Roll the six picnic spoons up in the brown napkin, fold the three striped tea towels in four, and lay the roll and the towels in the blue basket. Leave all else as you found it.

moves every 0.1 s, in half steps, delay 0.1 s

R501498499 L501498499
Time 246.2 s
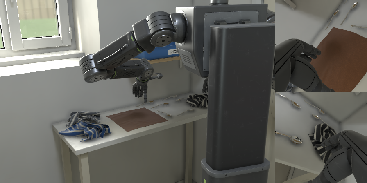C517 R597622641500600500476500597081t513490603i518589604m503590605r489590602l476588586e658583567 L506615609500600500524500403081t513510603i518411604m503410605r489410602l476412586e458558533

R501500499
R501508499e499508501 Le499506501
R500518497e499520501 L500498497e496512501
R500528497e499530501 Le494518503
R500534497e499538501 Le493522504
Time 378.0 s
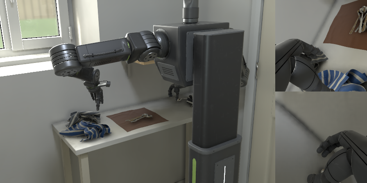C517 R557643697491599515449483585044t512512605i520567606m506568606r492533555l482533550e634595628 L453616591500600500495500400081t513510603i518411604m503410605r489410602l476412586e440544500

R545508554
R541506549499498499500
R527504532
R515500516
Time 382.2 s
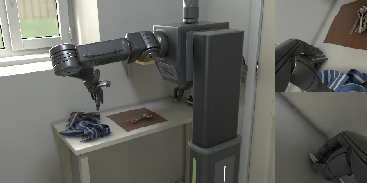C517 R564650707492599512448486584002t514533602i519547604m505548604r492533550l482533545e634591634 L453616591500600500495500400081t513510603i518411604m503410605r489410602l476412586e440544500

hold
Rt500511496i499493498m499493497r499501499l500501499
hold
hold
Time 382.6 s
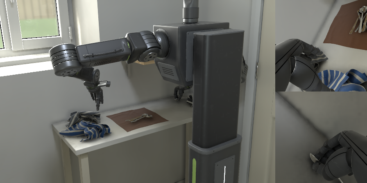C517 R564650707492599512448486584001t514533602i519547605m505547604r492534548l482534544e634591634 L453616591500600500495500400081t513510603i518411604m503410605r489410602l476412586e440544500

hold
hold
Rt501512495r500501499
hold
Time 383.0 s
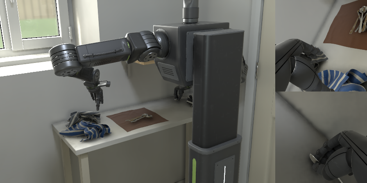C517 R564650707492599512448486584001t513533603i520546605m504547604r491535547l482535543e634591634 L453616591500600500495500400081t513510603i518411604m503410605r489410602l476412586e440544500

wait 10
R501502499
R501498499
R500494497
R499492496
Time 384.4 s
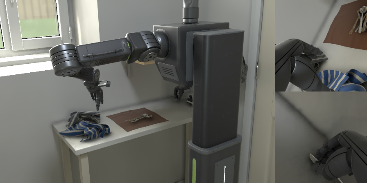C517 R564650707492599512448486584000t514533602i520546605m504546604r492536547l482535543e634591634 L453616591500600500495500400081t513510603i518411604m503410605r489410602l476412586e440544500

R495488491t501512496i498492497m500494498r500501500
R492482488
R486478485
R483476485i498490497m500493497
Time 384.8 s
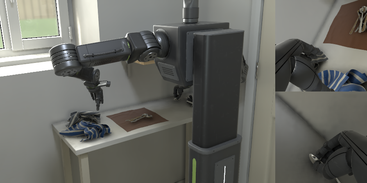C517 R563648706493599511448486584000t514535602i519546605m505545604r492536547l482535543e634591633 L453616591500600500495500400081t513510603i518411604m503410605r489410602l476412586e440544500

R482476484
R483476485t501512495i499490496
R489482488
hold
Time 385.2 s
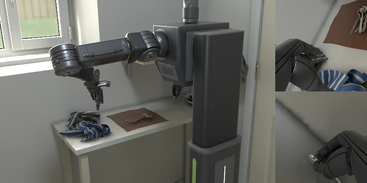C517 R560644704493599511448486584000t514534603i520545605m505545604r492536547l482535543e634591633 L453616591500600500495500400081t513510603i518411604m503410605r489410602l476412586e440544500

hold
hold
R482496481503500503500
R463494461507502504500
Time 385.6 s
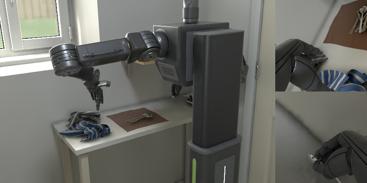C517 R560643703493599512448486584000t513534603i520545605m505545605r492536547l482535543e634591633 L453616591500600500495500400081t513510603i518411604m503410605r489410602l476412586e440544500

R449492446508502506500
R445492442510504505500
R445490442510504505500
R445492442510504505500e471536469
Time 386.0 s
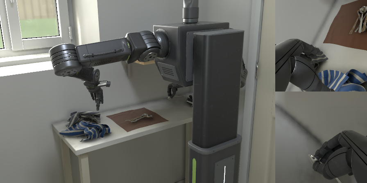C517 R551642695490598516450481584000t513534603i520545605m505545605r492536547l482535543e632596629 L453616591500600500495500400081t513510603i518411604m503410605r489410602l476412586e440544500

R446490443508504506500
R446492443507504504500
R446492443507504504500
R446492443510504505500
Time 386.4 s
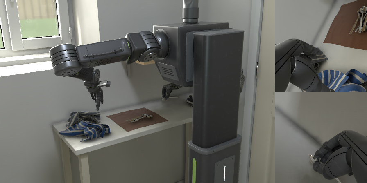C517 R541640685488597522452475584000t513534603i520545605m505545605r492536547l482535543e627603623 L453616591500600500495500400081t513510603i518411604m503410605r489410602l476412586e440544500

R445492442508502506500
R448492445508502506500
R464492462
hold
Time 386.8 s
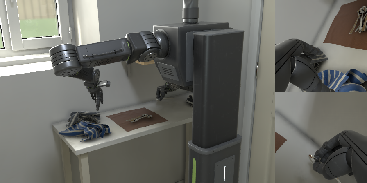C517 R532639676485595527455470584000t513534603i520545605m505545605r492536547l482535543e620608616 L453616591500600500495500400081t513510603i518411604m503410605r489410602l476412586e440544500

Rt502514495m500493496
R501500499
hold
hold
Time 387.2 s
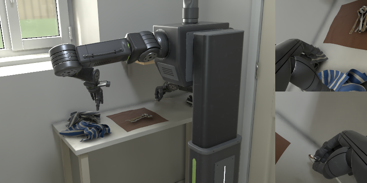C517 R530639674485595527455469584000t514534603i520545605m506545605r492536547l482535543e618609614 L453616591500600500495500400081t513510603i518411604m503410605r489410602l476412586e440544500

L501498501 B499501500
L501498507 B497501500
L501498513 B495502500
L501498516 B493504500
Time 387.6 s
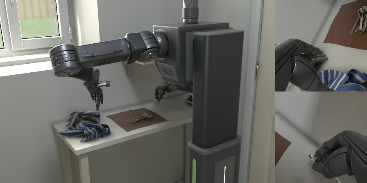C517 R530639674485595527455469584000t514534603i521545605m506545605r492536547l482535543e618609614 L453617591500600500495500400081t513510603i518411604m503410605r489410602l476412586e440544500

L502498520 B491505500
L498500524 B489505500
L498500530 B488506500
L500498535 B487507500
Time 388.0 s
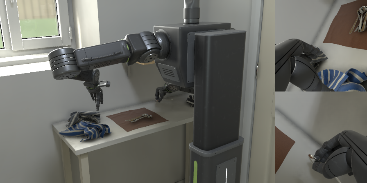C517 R531639669485595527455469584000t514534603i521545605m506545605r492536547l482535543e619609610 L453617590500600500495500400081t513510603i518411604m503410605r489410602l476412586e440546498

L499498537 B486507500
L499498537 B486507500
L499498537 B486507499
L500498538 B486507499
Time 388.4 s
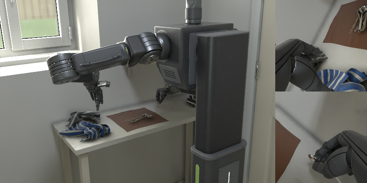C517 R531639662485595527455469584000t514534603i521545605m506545605r492536547l482535543e619609603 L453617590501600500495500400081t513510603i518411604m503410605r489410602l476412586e439550497

L499498537 B486507500
L499498534 B487506500
Rt503514494 L499498531 B488506500
L502498528 B490505500
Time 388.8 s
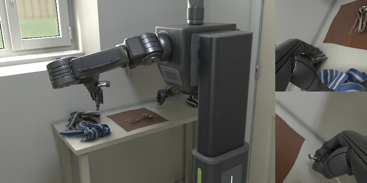C517 R532639656485595527455469584000t514534603i521545605m506545605r492536547l482535543e620609597 L453617590500600500495500400081t513510603i518411604m503410605r489410602l476412586e438554496

L501498524 B492504500
L501500518 B494503500
L502498514 B495503500
L503498509
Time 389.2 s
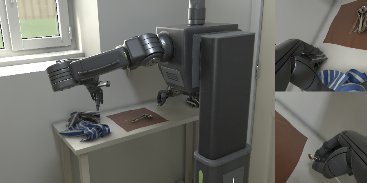C517 R533639653485595527455469584000t515534603i521545605m506545605r492536547l482535543e620609593 L453617591500600500495500400081t513510603i518411604m503410605r489410602l476412586e438556496

hold
hold
hold
hold
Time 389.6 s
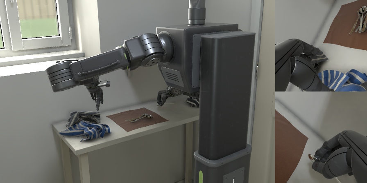C517 R532639652485595527455469584000t515534603i521545605m506545605r492536547l482535543e620609592 L453616591500600500495500400081t513510603i518411604m503410605r489410602l476412586e438557496

hold
hold
R501500499 L501500499
Re497488497 Le501492504
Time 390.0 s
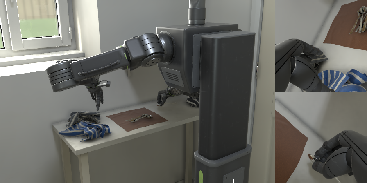C517 R533639652485595527455469584000t515534603i521545605m506545605r492536547l482535543e620609592 L453616591500600500495500400081t513510603i518411604m503410605r489410602l476412586e438557496

Re496476493 L503500500e503486506
Re496466490 Le503478509
Re495462489 Le503476509
Re493462490 Le503474509
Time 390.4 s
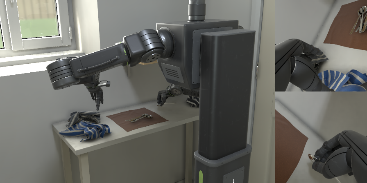C517 R532639652485595527455469584000t515534603i521545605m506545605r492536547l482535543e620606591 L453617591500600500495500400081t513510603i518411604m503410605r489410602l476412586e438555497

Re495464491 Le504476507
Re493468493 L501498499e504480507
R503498500 Le503486506
hold
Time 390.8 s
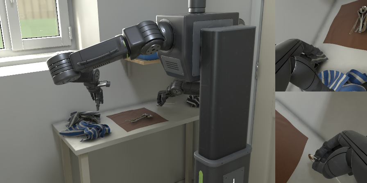C517 R533639652485595527455469584000t515534603i521545605m506545605r492536547l482535543e619600589 L453617591500600500495500400081t513510603i518411604m503410605r489410602l476412586e439551498

hold
hold
R474498481503502500500
R444498462506504500500
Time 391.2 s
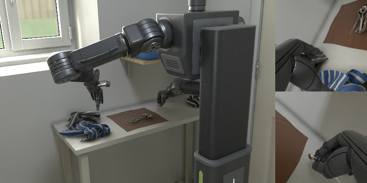C517 R532639652485595527455469584000t515534603i521545605m506545605r492536547l482535543e619599589 L453617591500600500495500400081t513510603i518411604m503410605r489410602l476412586e439550498

R421498448508504500500
R414496444511506500500e423518462
R415498445511506500500e427510481
R417498444510506502500e432502501
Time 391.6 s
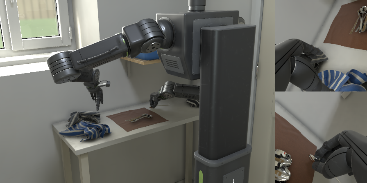C517 R519639644486594532458465583000t515534603i521545605m506545605r492536547l482535543e608602583 L453616591500600500495500400081t513510603i518411604m503410605r489410602l476412586e439550498

R418498445510504502500e433498508
R419498447510504502500e426498498
R419498447510504502500e421496484
R421500448510504502500e419494478
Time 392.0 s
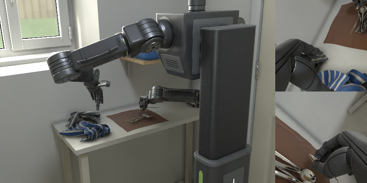C517 R505639635487591539460459582000t515534603i521545605m506545605r492536547l482535543e596602583 L453616591500600500495500400081t513510603i518411604m503410605r489410602l476412586e439549498

R428504453508504500500e424490487
R439510459507504502500e433488502
R458518471e451486516
R475524482e468488522
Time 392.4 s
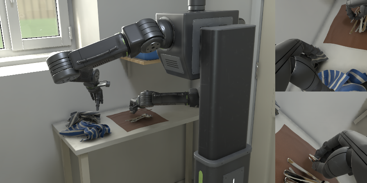C517 R492640627487589544463455581000t515534603i521545605m506545605r492536547l482535543e583601580 L453617591500600500495500400081t513510603i518411604m503410605r489410602l476412586e439549498

R492520491500500500500e481492518
hold
hold
R503498500
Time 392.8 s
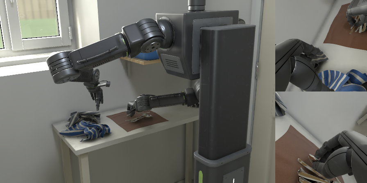C517 R490643625487589544463455581000t515534603i521545605m506545605r492536547l482535543e579599583 L453616591500600500495500400081t513510603i518411604m503410605r489410602l476412586e439549498

hold
hold
hold
R503498500
hold
R503498500
hold
R503498500
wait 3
R503502500e497498508
R503506500e495496513
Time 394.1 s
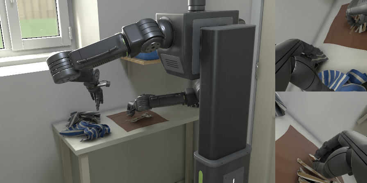C517 R490643626487589544463455581000t515534603i521545605m506545605r492536547l482535543e580599583 L453616591500600500495500400081t513510603i518411604m503410605r489410602l476412586e439549498

R503508500e494494517
R504508499e495494515
R503508497e495494515
R503508500e495496513
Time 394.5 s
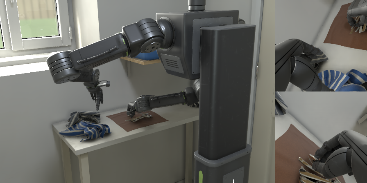C517 R490644626487589544463455581000t515534603i521545605m506545605r492536547l482535543e579598585 L453616591500600500495500400081t513510603i518411604m503410605r489410602l476412586e439549498

R503508500
R503506500
hold
hold
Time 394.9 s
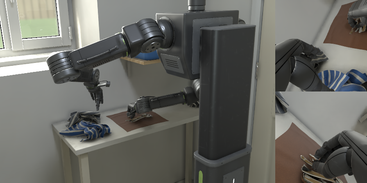C517 R490646626487589544463455581000t515534603i521545605m506545605r492536547l482535543e579598587 L453616591500600500495500400081t513510603i518411604m503410605r489410602l476412586e439549498

hold
Rt501511496i498494498m499494497
Rt500504499i499498499m500498499
Rt500499500i500501500m500501500
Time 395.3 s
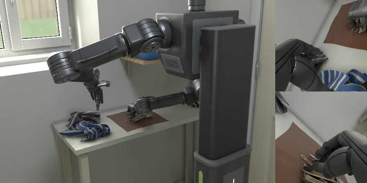C517 R490646626487589544463455581000t515534603i520546605m506545605r492536547l482535543e579598587 L453616591500600500495500400081t513510603i518411604m503410605r489410602l476412586e439549498

Rt500499500m500502500
Rt500498500i500501500m500502500
Rt500498500i500502500m500502500
Rt500494500i500507500m500506500r500499501l500500501
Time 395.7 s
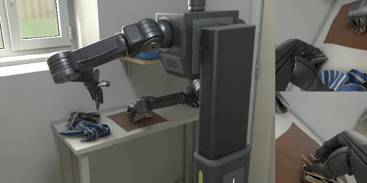C517 R490646626487589544463455581003t514531604i521547605m506547605r492536547l482535543e579598587 L453616591500600500495500400081t513510603i518411604m503410605r489410602l476412586e439549498

Rt499489500i500511499m500511500r500500503l501498502
Rt499491501i500509500r500499504l500499504
Rm499506500l500499503
Rt499496501r500498504
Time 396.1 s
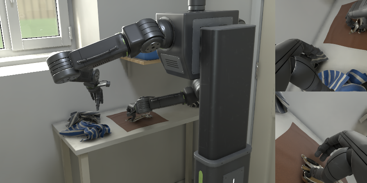C517 R490646626487589544463455581022t514522604i521557605m506557605r492535550l482533546e579598587 L453616591500600500495500400081t513510603i518411604m503410605r489410602l476412586e439549498

Rt499498500i499501500r500499504l500500501
Rr500499503l500500501
Rl500500501
Rr500500501l500500501
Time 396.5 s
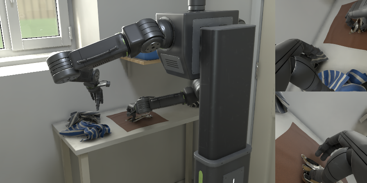C517 R490646626487589544463455581026t513520604i520558605m505558605r492534554l482533548e579598587 L453616591500600500495500400081t513510603i518411604m503410605r489410602l476412586e439549498

Rl500500501
Rl501500502
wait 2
R506482500497498500500 L523504503500492500500t500498501i500502501m500503500r500503500l500502501
R511466500493496498500m500501500 L541510505500484500500t500493501i500507501m500508500r500508500l500505503
R523458501490494498500 L558516509500476500500t500489501i500512501m500512500r500512500l500508504
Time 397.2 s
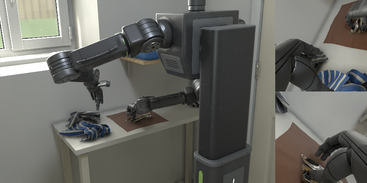C517 R490646626487589544463455581026t513520604i520559605m505558605r492534555l482533550e579598587 L453617591500600500496500400081t513510603i518411604m503411605r490411602l476413586e439550498

R532460502487492498500 L563518512501474501500t500488500i500512500m500512500r500512500l500507503
R549470503485490495500 L568520513503470503500t500493500i500505500m500503500r500505500l501505502
R562476505482490495500 L569522515504468502500t500490500i500504500m500503500r500506500l500506502
R576484505480490494500e581500528 L570524516506466503500t500497500i500502500m500502500r500502500l500507502
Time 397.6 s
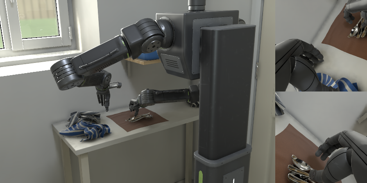C517 R495639626487592536458462582027t513520604i520559605m505559605r492534555l482533550e587599589 L463620593500600500510500401060t513497604i518425605m503424605r490424602l477421590e441557501

R583488507479488495500e587496531 L572526515507466502500t500494500i500507500m500508500r500505500l500509501
R586490507480488494500e588490532 L572530515506466503500t500495500i500504500r500505500
R583494507480488494500e584486528 L567534516504466502500i500505500m500507500r500505500l500504500
R578502504482492492500e573486522 L562540516504472502500t500496500i500505500m500505500r500505500l500503500
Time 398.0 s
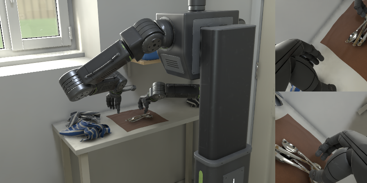C517 R508637627488596524452473583027t513520604i520559605m505559605r492534555l482533550e602599594 L475625596499600503531504405049t513491605i518430605m503429605r490429602l477431592e447569507

R571510502482496492500e562486516 L553546516503478500500t500496500m500505500r500505500l500505500
R565518499483500491500e552488511 L548552515501482501500i500505500m500505500r500505500
R561520500486500491500 L542554515500484500500t500496500i500505500m500505500r500505500l500505500
R559522499486500491500 L541556514500484500500t500496500i500505500m500505500r500505500
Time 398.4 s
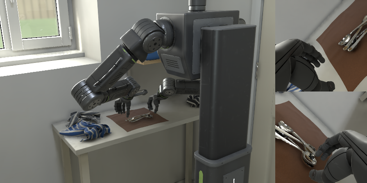C517 R521638627492599513448484584027t513520604i520559605m505559605r492534555l482533550e613597597 L484633599498600505545505411038t513486605i518435605m503436605r490435602l477436592e455580513

R555522497486500491500 L538554514500486500500t500496500i500504500r500504500
R540516498 L528538509500490500500t500495499i500504499
R521506499494500497500 Lt501484496i500509498m500505499
Lt500498500i500502500m500501500
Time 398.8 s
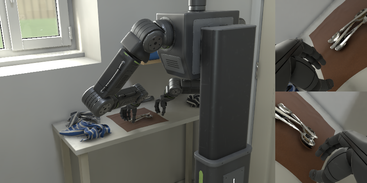C517 R531642627497600505447494585027t513520604i520559605m505559605r492534555l482533550e620595598 L491642602497600504552505415028t513481604i517441605m504440605r490440602l477439592e463587517

Lt499503501i500498501
Lt499507502
Lm500499500
hold
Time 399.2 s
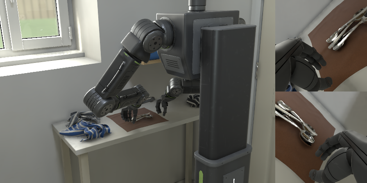C517 R531642627497600505447495585027t513520604i520559605m505559605r492534555l482533550e621594599 L491642602497600504553505415025t512479604i518442605m503442605r490440602l477439592e464588517

R500500497
R499500496
hold
hold
hold
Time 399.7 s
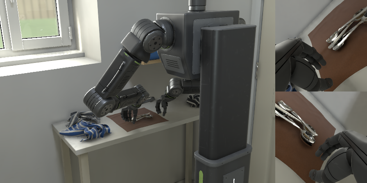C517 R531643626497600505447495585027t513520604i520559605m505559605r492534555l482533550e621594598 L491642602497600504553505415026t512480605i518441606m503441605r490440602l477439592e464588517

Ri500501500
Rt500497501i500505501m500502501r500500501
Rt500488502i500514502m500509502r500498510l501498505
Rt500478501i499522501m499520502r498510535l500500521
Rt500475498i498522498m498524500r497533545l497519538
Rt500481497i498516497m498520499r497555534l492548533
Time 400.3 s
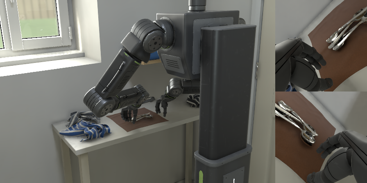C517 R531643626497600505447495585050t512508606i520573608m505569607r492532569l483531557e621594598 L491642602497600504553505415026t512480605i518441606m503441605r490440602l477439592e464588517

Rm499512498r499541514l494550515
Rr501522500l496536497
Rr501511498l500514495
Rt500502501i500498501m500498500r500504499
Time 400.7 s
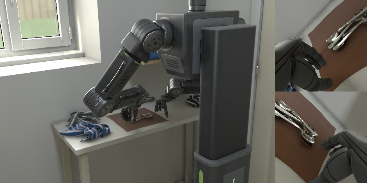C517 R531643626497600505447495585081t512490603i518588605m503589605r489582604l476581589e621594598 L491642602497600504553505415026t512480605i518441606m503441605r490440602l477439592e464588517

R500502500t500507502i500495501m500496500 L501502499
R500506500t500502501i500498501m500497500l500499501 L500506500
R500508500t500502500i500498500m500499500r500496500l500498501 L500508500
R500508500t500509502i500495501m500497500r500493499l500495503 L499508499
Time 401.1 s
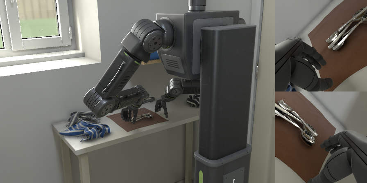C517 R531643626497600505447495585079t512494605i518585605m503586605r489587603l476586587e621594598 L491643602497600504553505415026t512480605i518441606m503441605r490440602l477439592e464588517

R500508500499500499500t500501500i500498500m500498500r500500499l500501500 L499508499
R500508500t500504500i500496500m500495500r500497500l500498501 L497508500e498496507
R500508500t500500499m500495500r500495500l501497502 L499508501
R499508499t500504499i500495499m500493500r500494500l500495502 L499508501
